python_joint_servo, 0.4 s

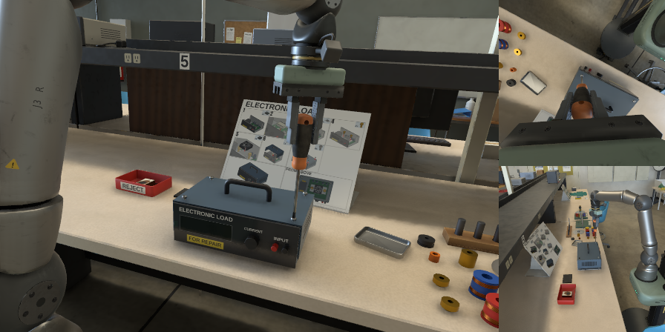R joints 7 9 -38 88 6 85 104, 386 -283 266, 0 0 -100, -52 86 0, 31. Torso joints 443. Base. Camera -194 -362 388, 91 28 -30, 31 -95 6
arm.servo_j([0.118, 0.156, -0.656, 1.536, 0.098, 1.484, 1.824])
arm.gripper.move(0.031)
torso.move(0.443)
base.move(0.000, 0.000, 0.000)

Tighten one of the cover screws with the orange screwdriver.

arm.servo_j([0.055, 0.165, -0.731, 1.539, 0.111, 1.481, 2.340])
arm.gripper.move(0.022)
